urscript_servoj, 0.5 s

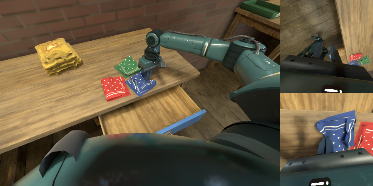R joints 67 47 -77 82 85 -82 17, 506 -263 836, -5 16 -99, -26 95 17, 2. L joints 98 90 -65 131 112 -109 -78, 281 348 1094, 7 -5 -100, 83 -55 9, 29. Torso joints 385. Base. Head -25 52. Camera 97 -32 1306, 56 -26 -79, -42 -91 0
servoj([1.1700, 0.8281, -1.3393, 1.4320, 1.4779, -1.4246, 0.3021]) # right
rq_move(250) # right
servoj([1.7147, 1.5788, -1.1394, 2.2906, 1.9570, -1.9061, -1.3587]) # left
rq_move(189) # left
set_torso([0.385])
set_base([0.000, 0.000, 0.0000])
set_head([-0.4367, 0.9064])

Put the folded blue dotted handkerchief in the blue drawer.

servoj([1.2068, 0.8401, -1.3175, 1.4774, 1.4951, -1.4794, 0.3379]) # right
rq_move(255) # right
